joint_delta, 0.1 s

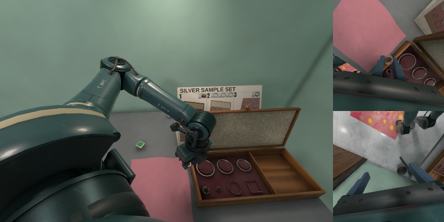R joints 30 108 -6 127 -62 99 -147, 276 -378 345, 0 0 -100, 0 100 0, 110. L joints 93 54 -111 129 -103 80 -23, 338 218 113, 1 10 -99, 99 -15 -1, 23. Torso joints 427. Base. Head 47 37. Camera 88 64 569, 54 59 -61, 74 -68 0

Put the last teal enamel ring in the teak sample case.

R500500501499501500500500 L479381515445510492564492 B500500500 E499500
